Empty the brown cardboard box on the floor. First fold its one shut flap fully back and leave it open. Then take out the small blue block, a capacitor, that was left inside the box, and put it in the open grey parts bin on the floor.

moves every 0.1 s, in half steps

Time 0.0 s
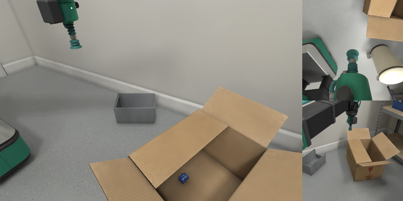C537 R456531339500600500587500451040e432486340

hold
R511510497
R530528493502500501500
R552546487504500505500
R570558481506502506500
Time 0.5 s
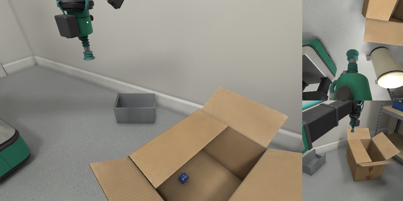C537 R465539338498600502587503451040e439490338

R581568479507502504500
R585572479507502504500
R582572480506500506500
R581570479504500505500
R583570478505502503500
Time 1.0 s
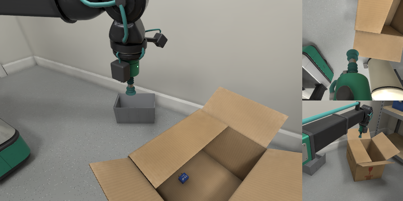C537 R487558332493599508586510450040e463507330

R582572480507502504500
R581570479506502506500
R582572480506502506500
R583574478507500504500
R583574478507500504500
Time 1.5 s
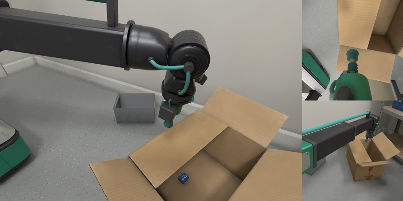C537 R510578326488598514585517450040e489526322

R578572479506502506500
R577578481504502505500
R568580480505502503500
R559582480507502504500
R543572484
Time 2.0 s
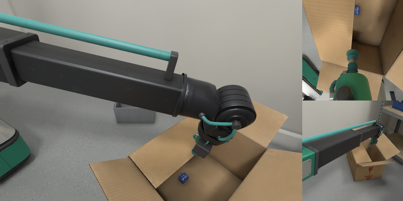C537 R529600320484597520583524450040e511547314

R523556488502500501500
R510532495
R504514498
R500502500
hold
hold
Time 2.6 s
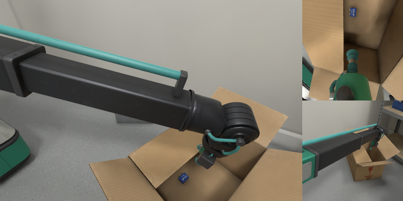C537 R531606319484597520583524450040e515554312

R498512503504500505500
R493534508510500511500
R490548513517500515500
R487550518518500516500
R482550522517500515500
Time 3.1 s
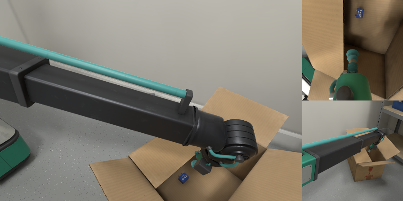C537 R529615322475592530580537453040e517565310

R478548524518500513500
R481530524513500510500
R484512518506500506500
R490488513
R494468506
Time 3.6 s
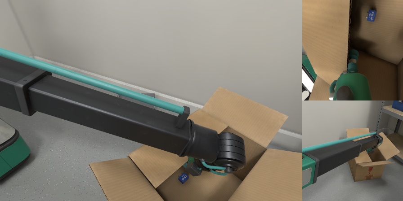C537 R524621327468587538577547457040e516572312

R497452505
R496442507
R490438513
R484430518
R477432526
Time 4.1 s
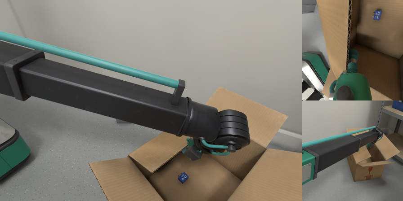C537 R522606330468587538577547457040e514558314

R469436535
R462442547
R454448556
R448456562
R444466566
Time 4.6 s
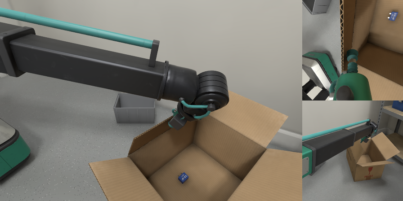C537 R511590343468587538577547457040e502544326

R441482570
R441498570
R442516568
R446532566
R454542556
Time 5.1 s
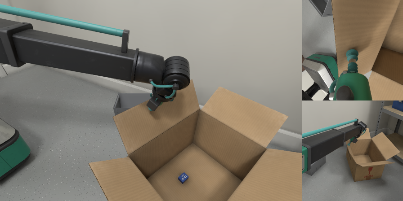C537 R495592362468587538577547457040e487545343

R465544542
R476538528
R483532520
R490522513
hold
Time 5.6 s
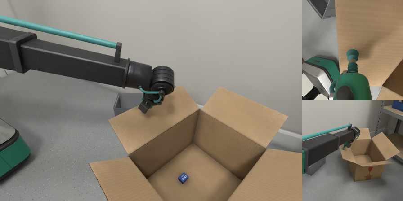C537 R489601370468587538577547457040e480553350

hold
hold
R502500497
R517496484497500498500
R535494470494500494500
